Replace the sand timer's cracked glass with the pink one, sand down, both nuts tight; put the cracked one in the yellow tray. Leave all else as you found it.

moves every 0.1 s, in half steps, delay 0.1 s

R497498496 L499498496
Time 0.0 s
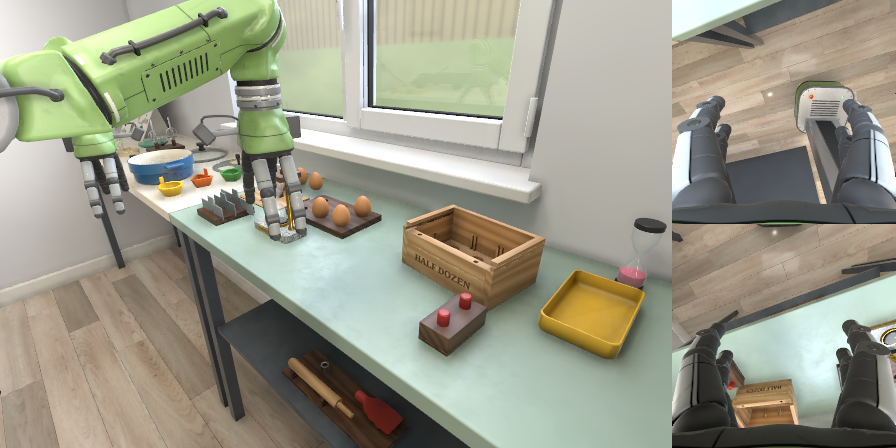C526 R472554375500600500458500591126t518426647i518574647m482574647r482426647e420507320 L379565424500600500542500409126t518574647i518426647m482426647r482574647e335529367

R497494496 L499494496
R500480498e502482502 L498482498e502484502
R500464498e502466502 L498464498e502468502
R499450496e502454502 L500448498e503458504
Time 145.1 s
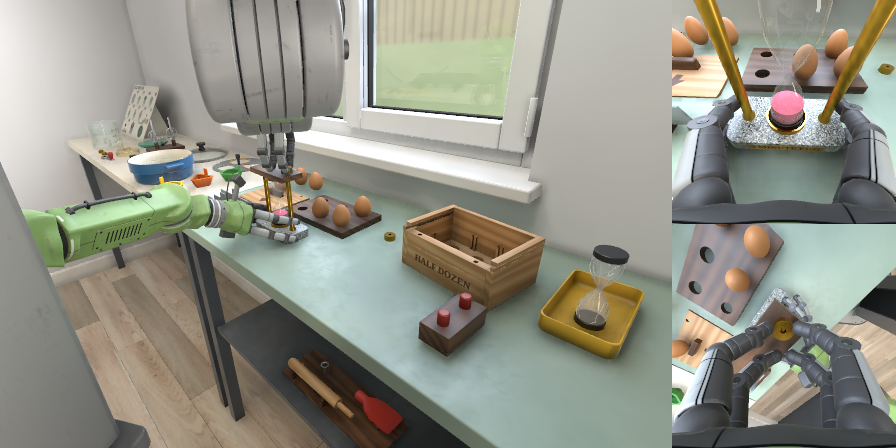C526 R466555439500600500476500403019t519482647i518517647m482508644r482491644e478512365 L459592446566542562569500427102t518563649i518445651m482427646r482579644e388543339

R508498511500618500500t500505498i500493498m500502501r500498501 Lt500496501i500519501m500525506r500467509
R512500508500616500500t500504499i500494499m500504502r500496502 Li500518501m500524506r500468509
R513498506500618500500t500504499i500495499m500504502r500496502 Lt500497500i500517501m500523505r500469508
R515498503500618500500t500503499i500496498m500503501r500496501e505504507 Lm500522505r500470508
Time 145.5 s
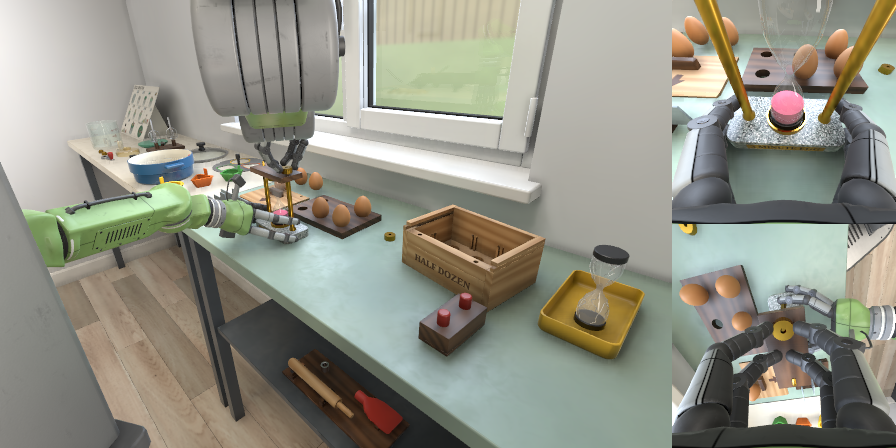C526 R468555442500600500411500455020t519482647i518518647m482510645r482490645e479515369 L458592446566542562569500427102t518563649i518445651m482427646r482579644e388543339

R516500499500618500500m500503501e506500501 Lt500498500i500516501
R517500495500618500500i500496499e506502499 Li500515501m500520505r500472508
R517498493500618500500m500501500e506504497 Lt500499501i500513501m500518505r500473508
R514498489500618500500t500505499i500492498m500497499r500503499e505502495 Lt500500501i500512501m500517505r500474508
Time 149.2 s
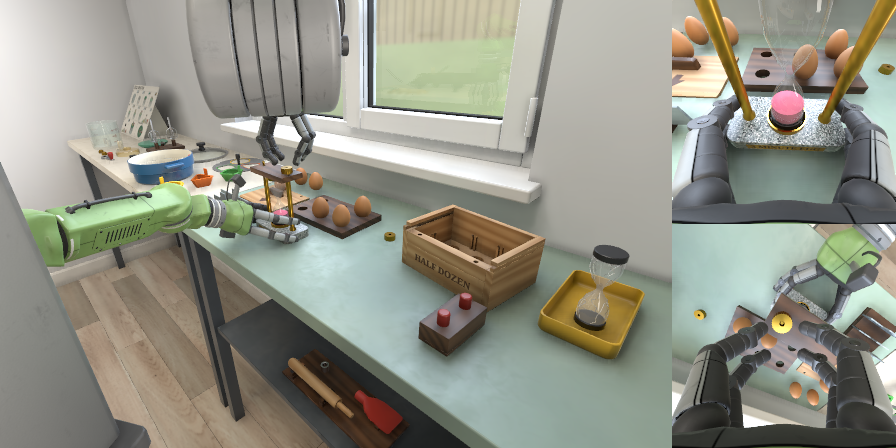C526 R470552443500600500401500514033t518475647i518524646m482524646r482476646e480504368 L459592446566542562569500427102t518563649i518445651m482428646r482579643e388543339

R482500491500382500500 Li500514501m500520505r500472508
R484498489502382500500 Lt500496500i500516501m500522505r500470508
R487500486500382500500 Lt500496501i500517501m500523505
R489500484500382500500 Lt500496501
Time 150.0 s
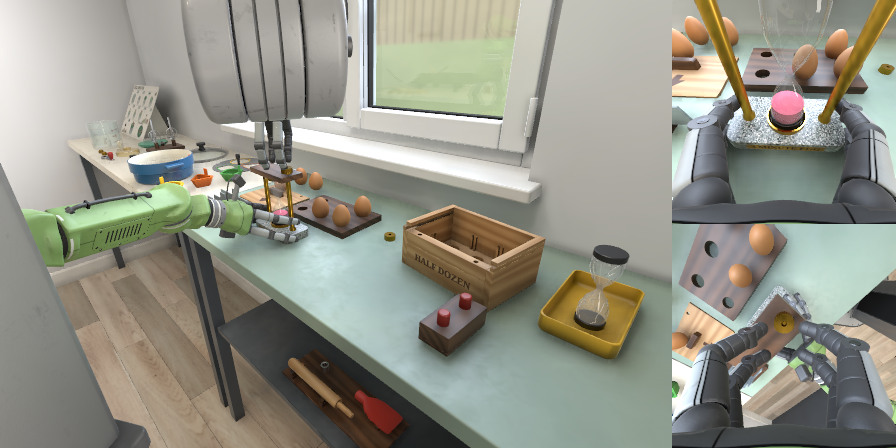C526 R465552438500600500502500400033t518475647i518524646m482524646r482476646e479498363 L459592446566542562569500427102t518563649i518445651m482428646r482579643e388543339

R509500480500382500500e504508487
R511498482500382500500e506508489
R514500485500380500500e506508491
R516500489500380500500e507510493
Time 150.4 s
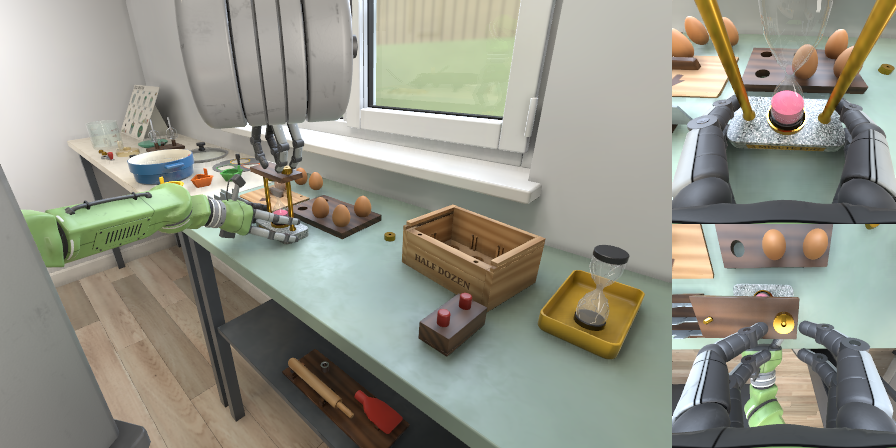C526 R466552435500600500577500436033t518475647i518524646m482524646r482476646e480499359 L459592446566542562569500427102t518563649i518445651m482428646r482579643e388543339

R519502493500382498500e506508497
R520504497500384498500e506504499
R516506499500400500500e504498501
R512508500500422500500t500503500i500498500m500498500r500502500e504496501
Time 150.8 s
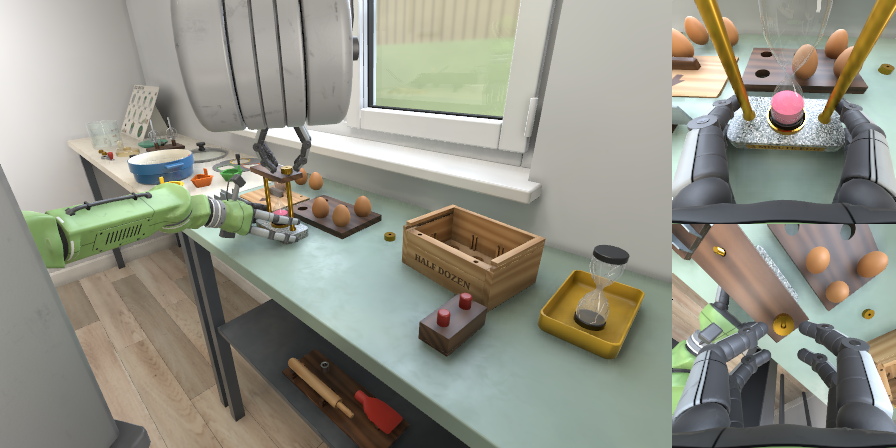C526 R470553434500600500599500516033t518475647i518524646m482524646r482476646e481501358 L459592446566542562569500427102t518563649i518445651m482428646r482579643e388544339

R506506499500456500500t500508500i500492500m500492500r500507500
R502500498500484500500t500504500i500497500m500498500r500502500
Rt500509497i500487496m500487496r500513496
R500498498t500502500i500498500m500498500r500501500
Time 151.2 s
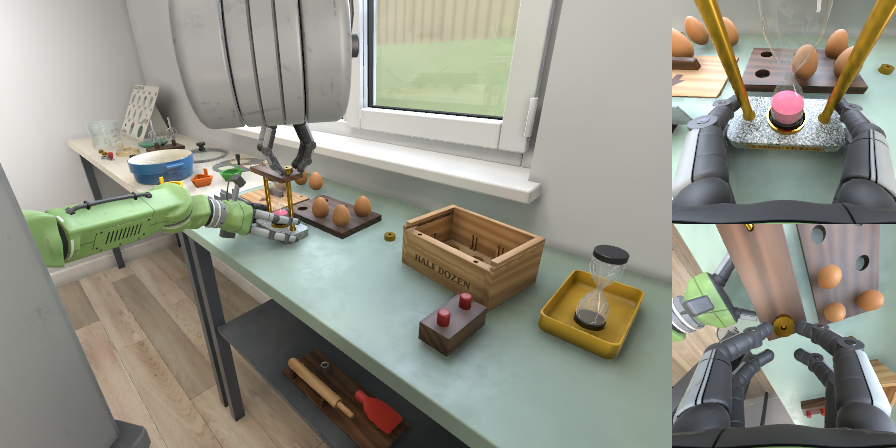C526 R471554434500600500591500542023t518481646i518520646m482520646r482480646e481500358 L459592446566542562569500427102t518563649i518445651m482428646r482579643e388543339

Rt500503501i500500501m500497501r500502501
Rt500497501i500503501m500499502r500500502
Rr500503501
Rt500507498i500492498m500492497r500508498
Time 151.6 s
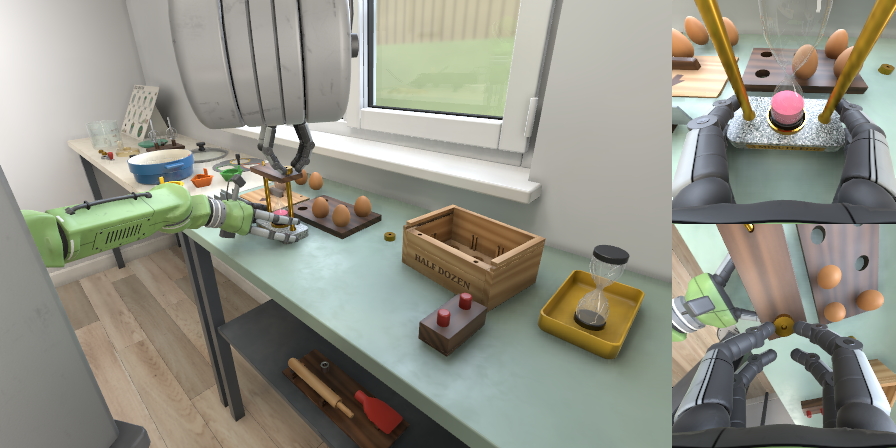C526 R471554434500600500591500542021t518482647i518519646m482515647r482484646e481500358 L459592446566542562569500427102t518563649i518445651m482428646r482579643e388543339

Ri500490497r500507497
Ri500491498
hold
hold
hold
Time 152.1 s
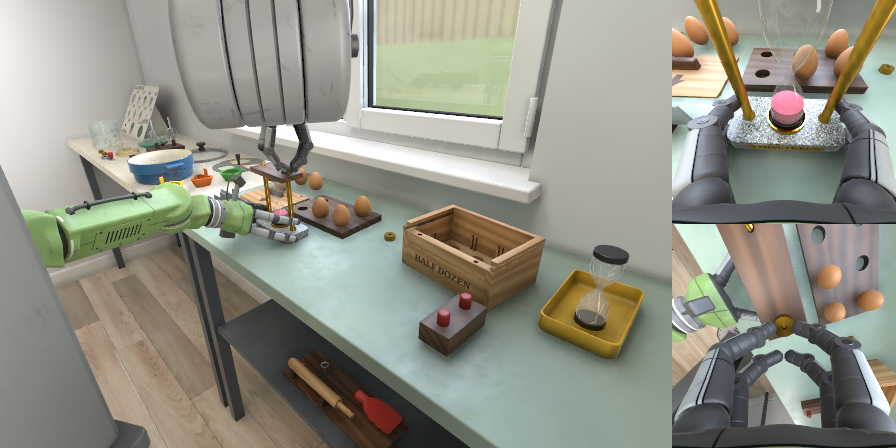C526 R471554434500600500591500542016t518484647i518517646m482508644r482491644e481500358 L459592446566542562569500427102t518563649i518445651m482428646r482579643e388543339

R497502496500528500500
R491502495500560500500
R487504494500590500500t500506498
R483504497500608500500
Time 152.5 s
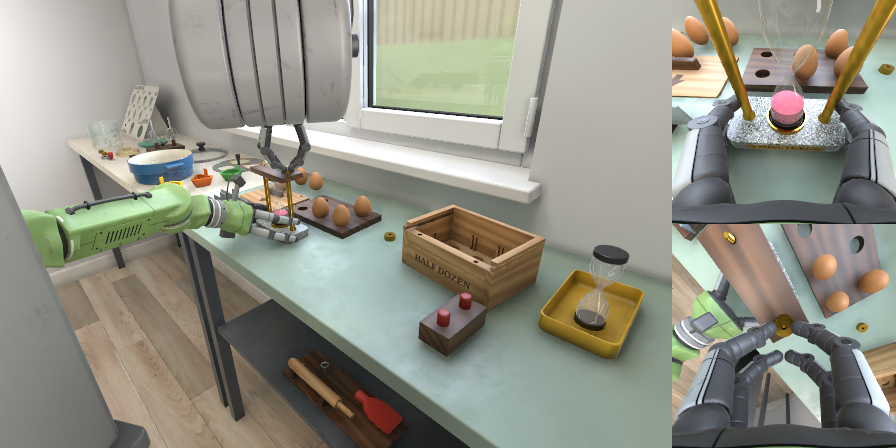C526 R470554434500600501599500515015t518485646i518516646m482508644r482491644e481501358 L459592446566542562569500427102t518563649i518445651m482428646r482579643e388543339

R484504501500618500500
R485504505498620500500
R485504509498620500500
R488504510500618500500t500506498i500492498m500498500r500501500
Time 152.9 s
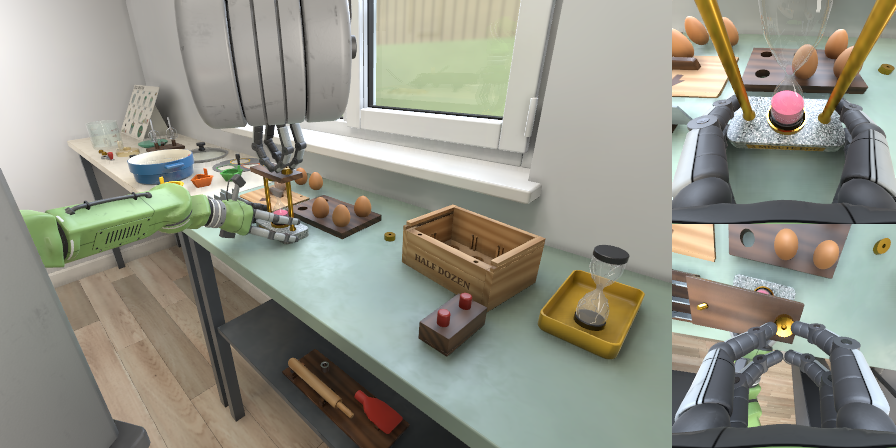C526 R467554435500600500577500436014t518486646i518516646m482508644r482491644e480505360 L459592446566542562569500427102t518563649i518445651m482428646r482579643e388543339

R492504512500618500500t500507498i500491497m500497499r500503499
R496504513500620502500t500507498i500489497m500496499r500504499
R499506514500620502500t500506498i500489496m500495498r500505498
R503506516500620502500t500507498i500488496m500494498r500506498
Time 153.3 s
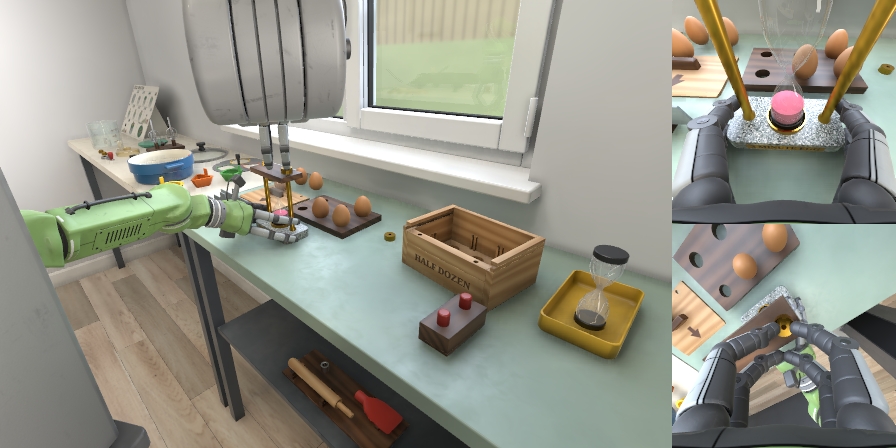C526 R465554438500600501502501400009t518489645i518514646m482506643r482492643e479509364 L458592446566542562569500427102t518563649i518445651m482428646r482579643e388543339

R507506515498618500500t500508497i500486495m500493497r500507498
R510506512500618500500t500506497i500488495m500495498r500505498
R514506510500620502500t500504498i500491496m500498499r500502499
R516506507500620502500t500502499i500494498m500501500r500499500
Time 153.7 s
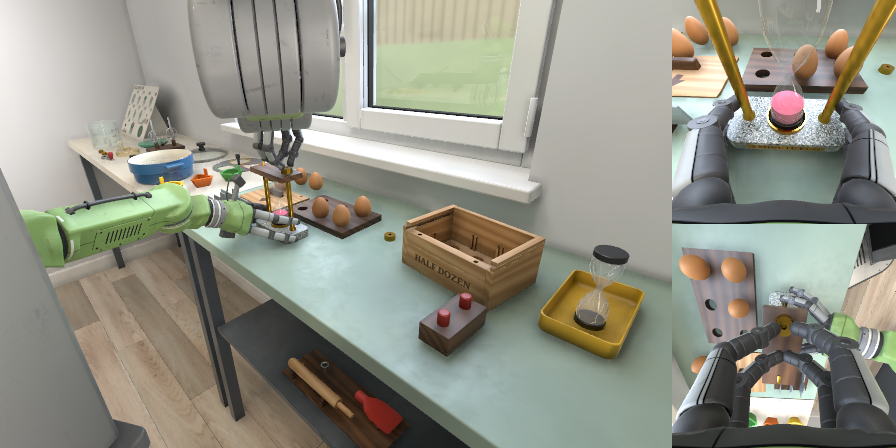C526 R466554442501600500426501433009t518489645i518514646m482505643r482493644e478512368 L458592446566542562569500427102t518563649i518445651m482427646r482579643e388543339

R519506503500620502500m500501501r500498501
R518506501500620500500t500503499i500493498m500499500r500501500
R520506497500620500500t500505499i500491497m500497499r500503499e508510499
R519506493502618500500e508502490 Le500498502
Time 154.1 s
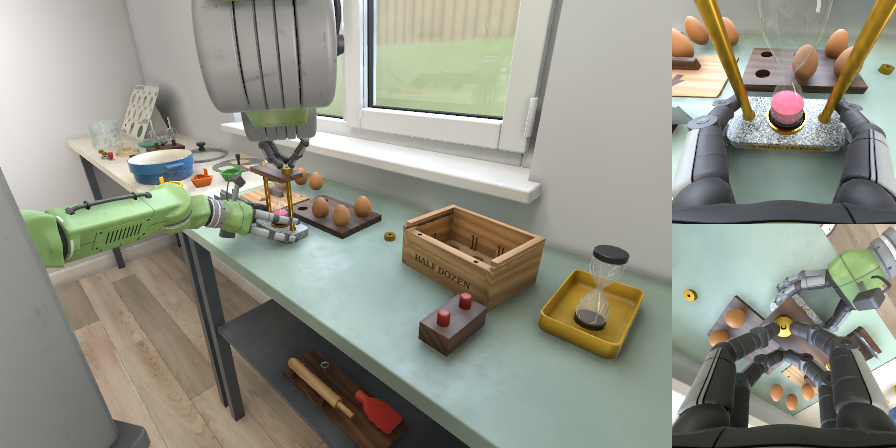C526 R470554443500600500401500513009t518489645i518514646m482506644r482492644e480515370 L458592446566542562569500427102t518563649i518445651m482427646r482579643e388543339

R518506487502620500500e508504486
R516506485500620500500t500504499i500493498m500499500r500501500e506506487
R511506484500620500500t500502499i500494498m500501500r500499500e505502483 Lr500472508e500500502
R509506480500620500500t500501500i500496499m500502501r500498501e505504481
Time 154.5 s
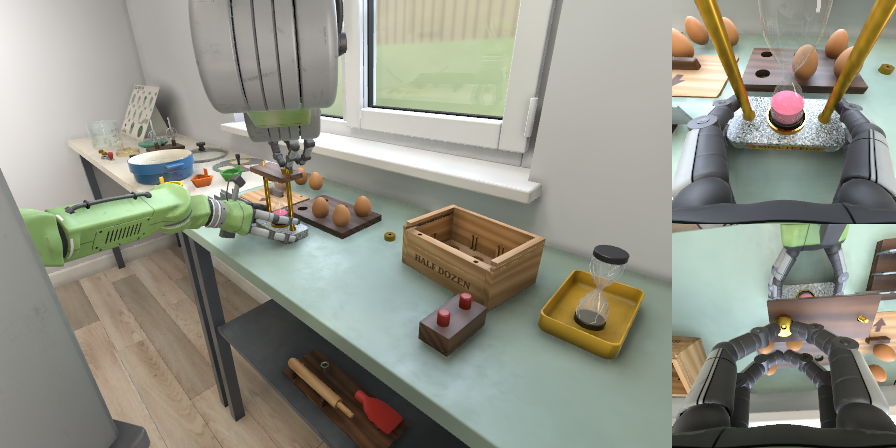C526 R473554441500600500445500583009t518489645i518514646m482506644r482492644e481515368 L458592446566542562569500427102t518563649i518445651m482427646r482579643e388543339

R504506479502620500500t501500500i500498499m500503501r500497501e502506479
R500506480500616500500e501512484
R497506482500600500500e500516490
R495506485500578498500t500501500i500497499e499514492
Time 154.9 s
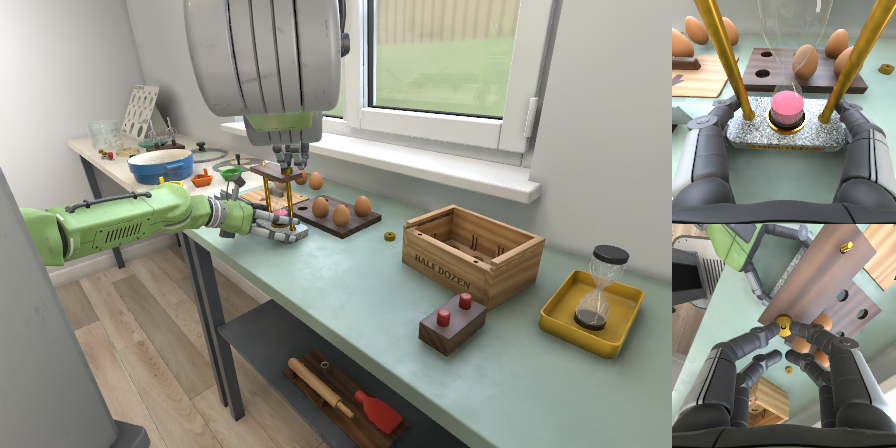C526 R474554437499600500525500597009t518489645i518514646m482509645r482489645e482515365 L458592446566542562569500427102t518563649i518445651m482427646r482579643e388542339

R496506491500546498500t500497501i500501500m500504501r500496501 Lt500497500
Rt500491501i500506500m500510501r500491501
Rt500487501i500510501m500514501r500487501
Rt500486502i500510501m500512501 Lt500498501i500515501r500473508
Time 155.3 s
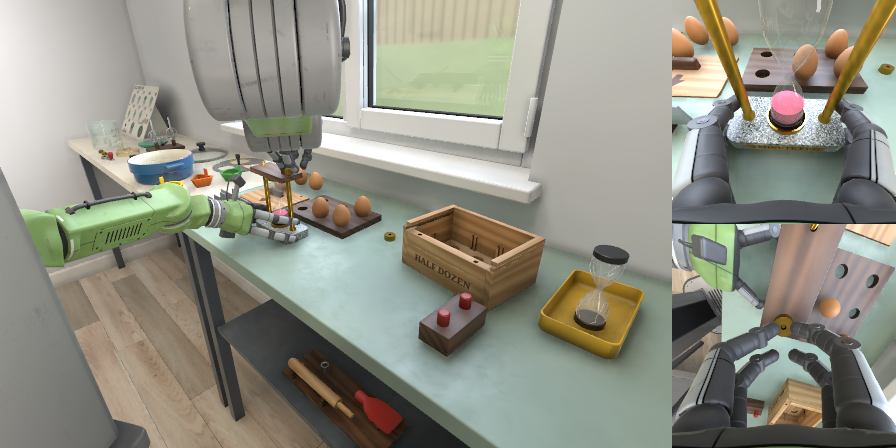C526 R473554436500600500551500586013t518488644i518517645m482515646r482484646e482517364 L458592446566542562569500427102t518563648i518445651m482427646r482579643e388543339

Rt500486503 Li500513501m500520505r500474508
Rt500486503 Lt500499501i500512501m500519505r500475508
Rt500494501 Lt500498500i500513501m500520505r500474508
Rt500501500 Lt500496500i500516501m500522505r500472508
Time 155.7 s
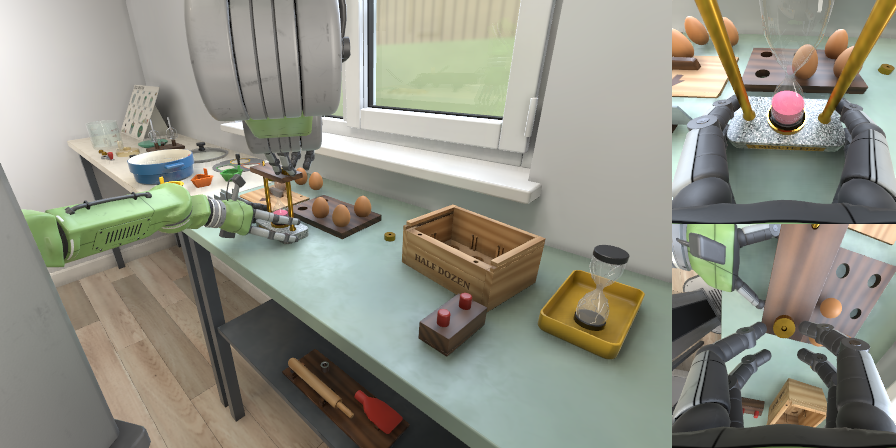C526 R473555436500600500551500586036t518472647i518525646m482524647r482476646e481517364 L459592446566542562569500427103t518564649i518445651m482428646r482579643e388543339

R502496498t500504500 Lt500495501i500517501m500523506r500470509
R502494498 Lt500496501r500471508
R500492498 Lt500497501i500515501m500521505r500472508
R500488498500496500500 Lt500498501i500514501r500473508
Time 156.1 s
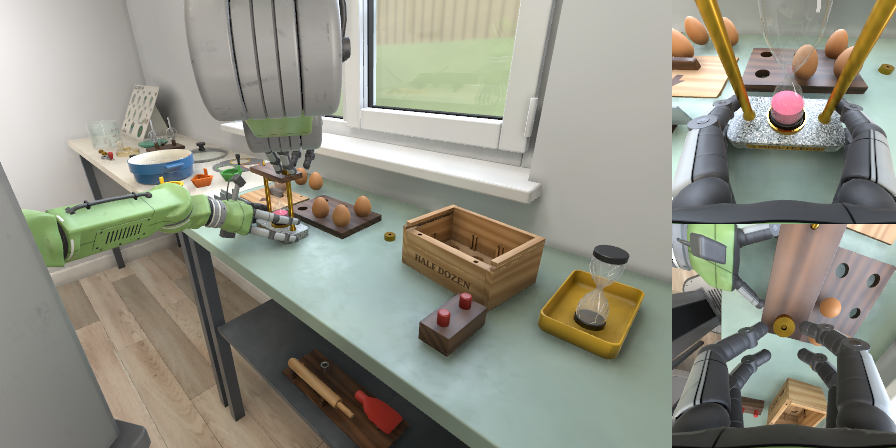C526 R473554436500600500551500586033t518475647i518525646m482524647r482476646e481517364 L459592446566542562569500427102t518563649i518445651m482428646r482579643e388543339

R502486502500472500500 Lt500497501i500515501
R503488506500442500500e503474504 Lr500472508e500502502
R504492509500412500500e501470508 Lt500495501i500517501m500523505r500471508
R502496514500392500500e501472508 Lm500524506r500470509e500498502
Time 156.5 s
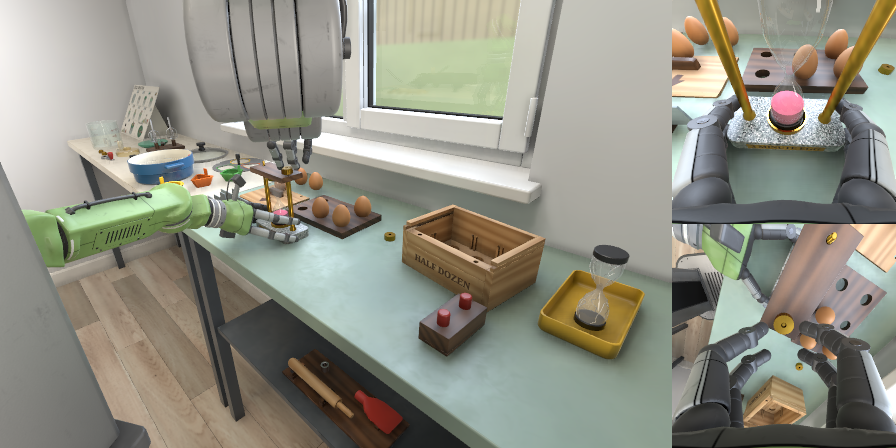C526 R473552437500600500524500597033t518476647i518525646m482524647r482476646e482514364 L459592446566542562569500427103t518564649i518445651m482428646r482579643e388543339

R499498516500384500500e500474512 Li500518501
R495500515500384500500e498476511 Le500498502
R490498514500382500500 Li500517501
R488498510500382500500 Lm500523505
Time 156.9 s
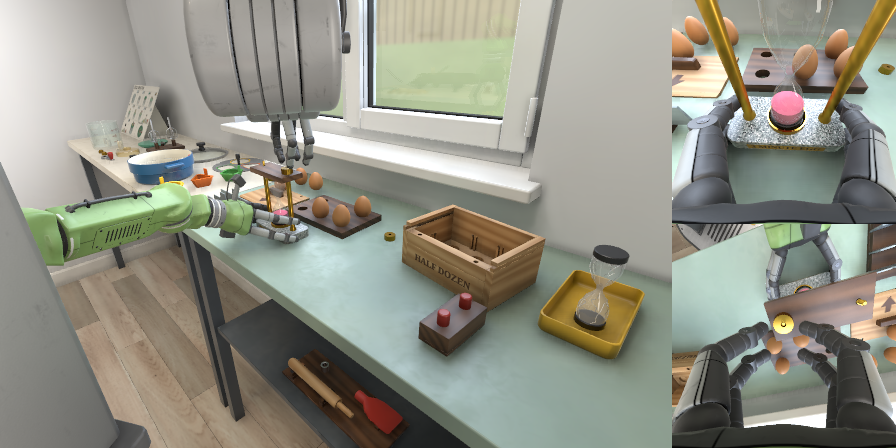C526 R473552441500600500444500583033t518476647i518525646m482524647r482476646e481508366 L459592446566542562569500427102t518563649i518445651m482428646r482580643e388542339

R485498507500382500500 Lr500470508
R482500503500382500500
R482500501500382500500 Lt500496501i500516501r500471508
R481500497500382500500
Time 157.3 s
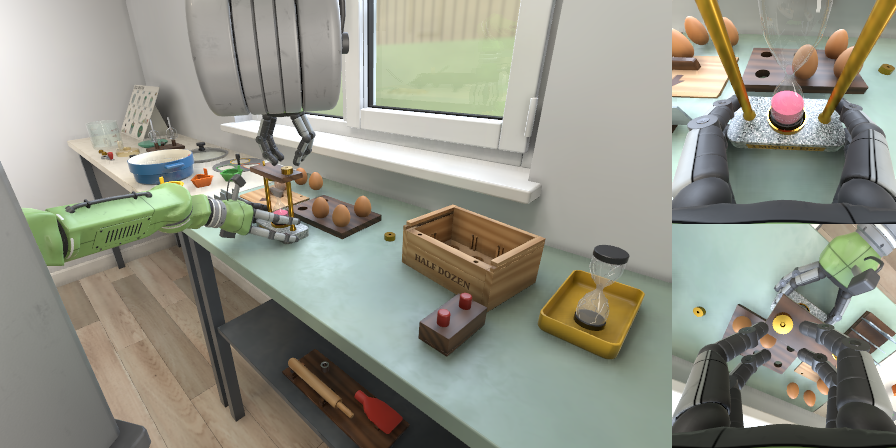C526 R470552443501600500401501510033t518476647i518525646m482524647r482476646e480504368 L459592446566542562569500427102t518563649i518445651m482428646r482579643e388542339

R482500493500382502500e495478493 Li500517501r500470508e500502502
R486500488500384500500e496482489 Lt500495501e500504502
R487500484500384500500
R489498482500382500500
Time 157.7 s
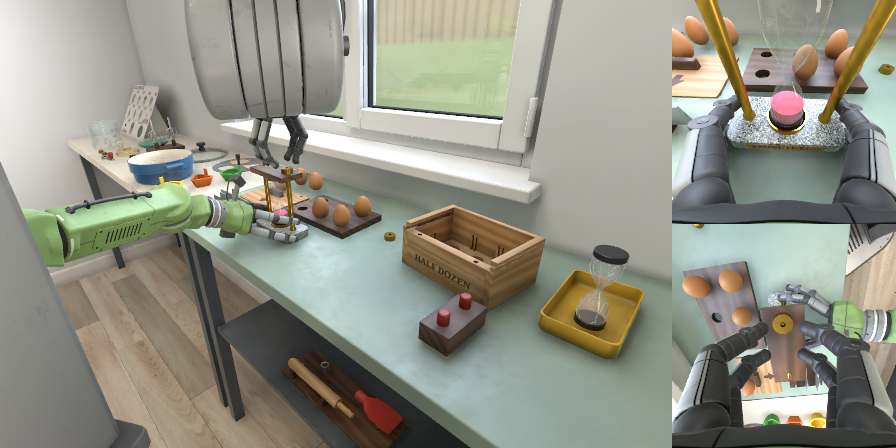C526 R466552442501600500427500432033t518476647i518525646m482524647r482476646e479500366 L459592446566542562569500427102t518563649i518445651m482428646r482579643e388543339

R493500481500382500500 Lm500524506
R497500480500382500500
R500500480500382500500e503500483
R504500479500382500500e503506483
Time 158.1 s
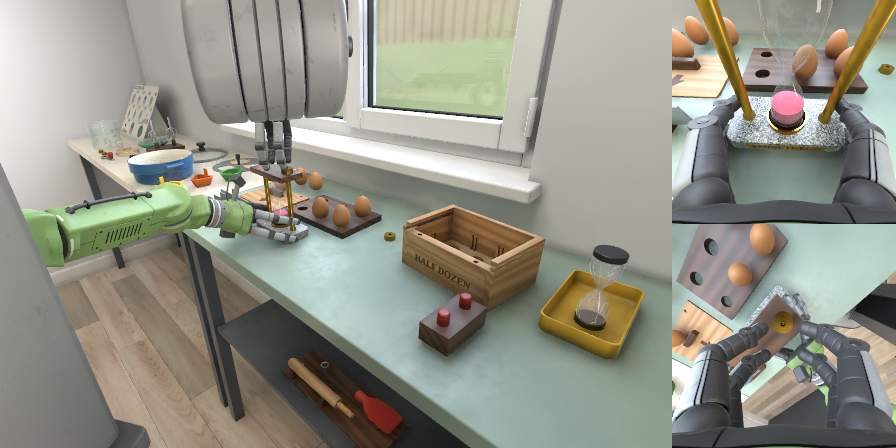C526 R465552438500600500505500400033t518476647i518525646m482524647r482476646e479497363 L459592446566542562569500427102t518563649i518445651m482428646r482579643e388543339

R509498480500382500500e505510485 Li500518501
R511498484500382500500e506510489 Lr500469509
R514500487500382500500e506510491
R516502489500382500500e507510495
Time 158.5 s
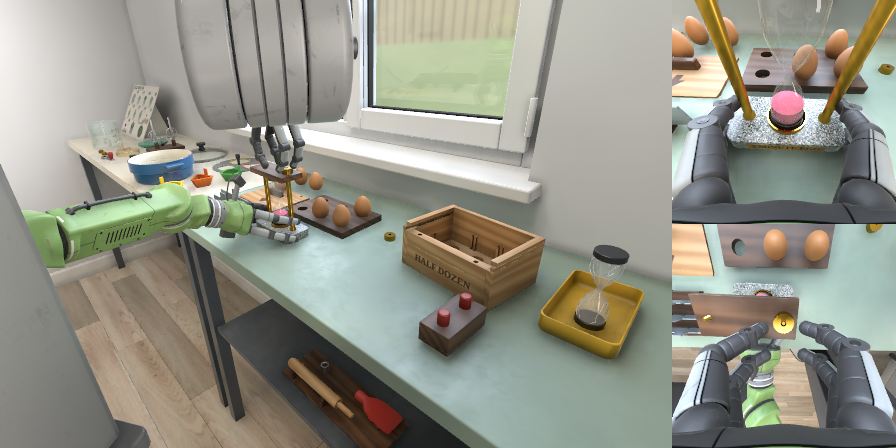C526 R466553435500600500579500439033t518476647i518525646m482524647r482476646e480499359 L459592446566542562569500427102t518563649i518445651m482428646r482579643e388543339

R519502493500382500500e506508497
R518504497500384498500e506504501
R516506499500400498500e505498503 Lr500470508
R512508500500422500500t500503500i500498500m500497500r500502500e505494503 Li500517501
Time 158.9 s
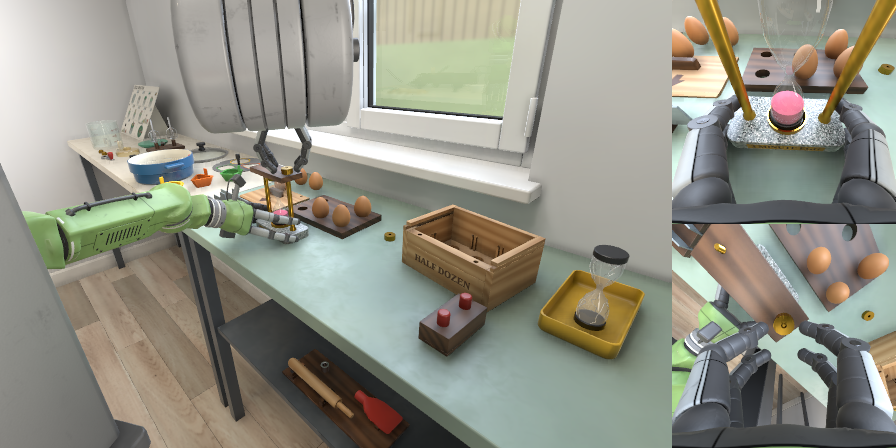C526 R470553434500600500598499518033t518476647i518525646m482524647r482476646e481501358 L459592446566542562569500427102t518563649i518445651m482428646r482579643e388544339

R506504499500456500500t500509500i500492500m500492500r500508500e502496502
Rt500506500i500495500m500495500r500505500
R500498498500498500500t500509497i500488496m500487496r500513496 Li500518501
Rt500519491i500473488m500472487r500527488
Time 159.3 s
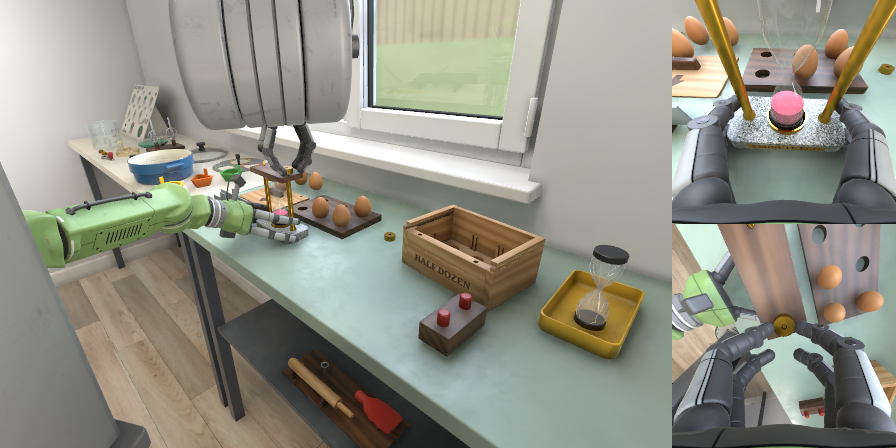C526 R471554434500600500590500544022t518482647i518520646m482519647r482481646e481500358 L459592446566542562569500427102t518563649i518445651m482428646r482579643e388543339

Rt500521490i500470486m500470485r500529486 Lr500469509
Rt500513494i500478490m500483492r500516492
Rt500514493i500477489m500486493r500514493
Rt500515493i500476488m500485492r500515492
Rt500516492i500475487m500484491r500516491 Lr500470508
Ri500474486m500483490r500517491 Li500517501m500524505
R497502496500504500500t500517491i500473485m500482489r500518490
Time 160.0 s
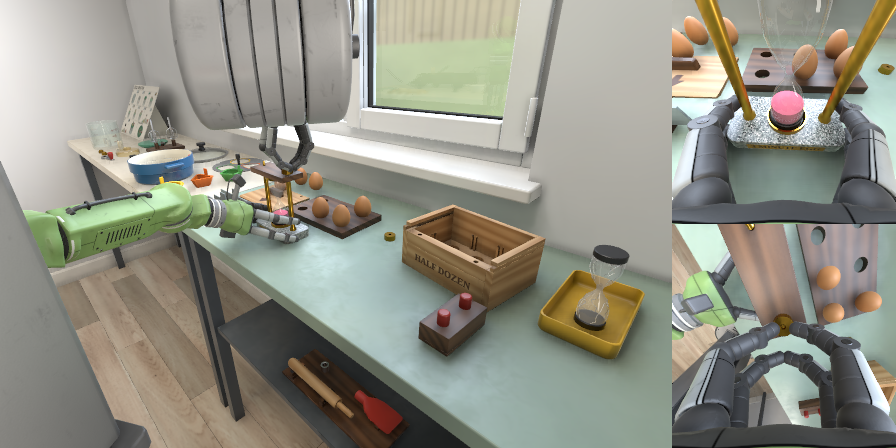C526 R472554434500600500590499544010t518488644i518514644m482505641r482494641e482500358 L459592446566542562569500427102t518563649i518445651m482428646r482579643e388543339

R493504495500528500500t500518491i500472485m500481489r500519489
R489504494500558500500t500519490i500470484m500480488r500520488
R484504493498588500500i500469482m500479487r500521487
R481506495498608502500t500520489m500478486r500522487
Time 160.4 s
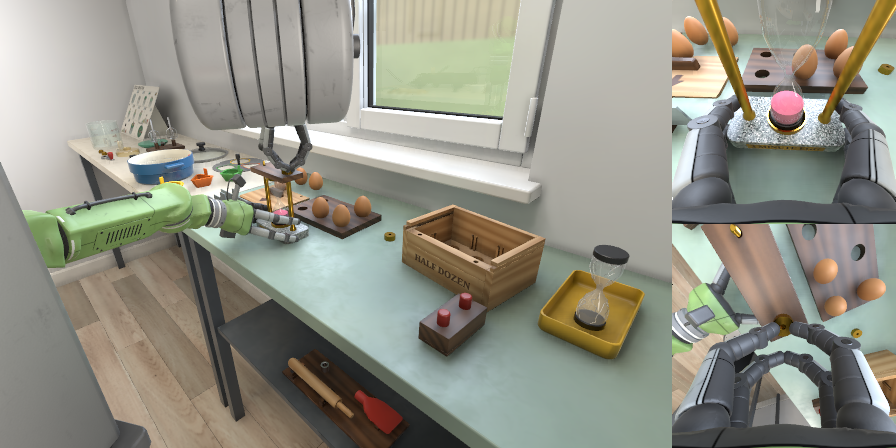C526 R471554434501600501597499525010t518488644i518514644m482505641r482494641e481501358 L459592446566542562569500427102t518563649i518445651m482428646r482579643e388543339

R480506500500616502500
R480506502500618500500 Lt500496501m500523506
R483504505498620500500
R483506509498620502500
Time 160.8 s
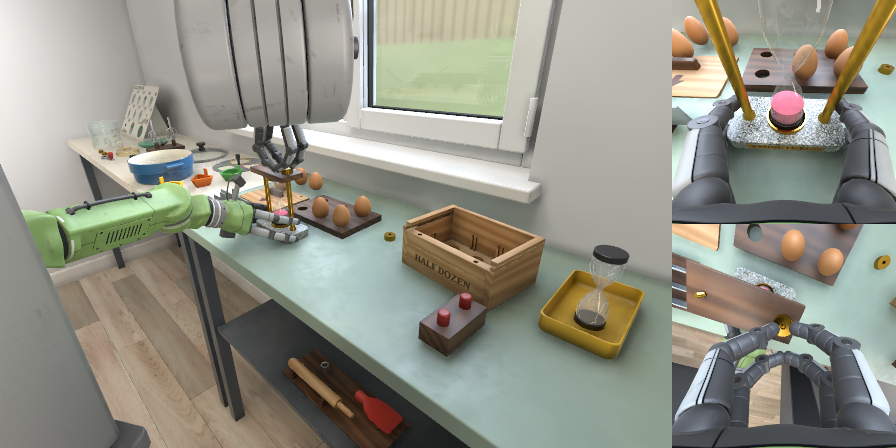C526 R467554434501600501585500447010t518488644i518514644m482505641r482495641e480505359 L459592446566542562569500427102t518563649i518445651m482428646r482579643e388543339

R488506512500620502500m500479487 Lt500495501i500518501m500524506
R492506514500618502500 Li500519501m500525506r500469509
R497506515500618502500 Li500520501m500526506
R499506514500620502500 Lt500495501
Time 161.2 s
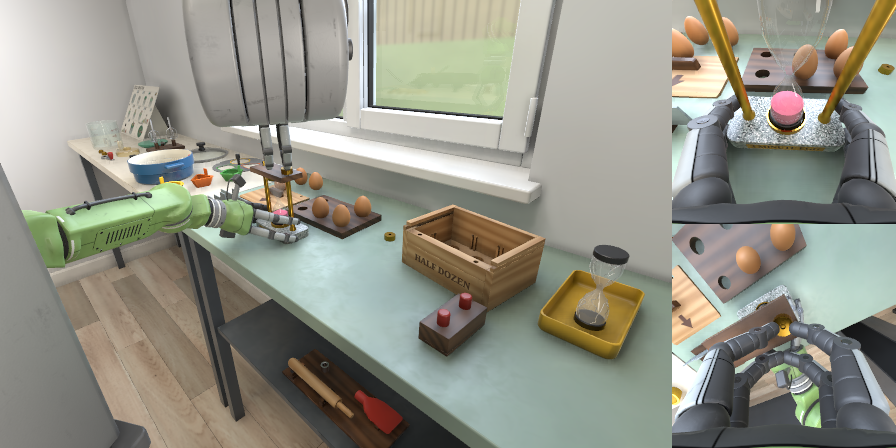C526 R465554438501600501515501401010t519488644i518514644m482505641r482495641e478509363 L459592446566542562569500427102t518563649i518445651m482427646r482579644e388543339

R503506516500620500500
R506506513500620502500 Li500519501
R510506510500620502500 Lm500525506r500470508
R514506508500620502500 Li500518501
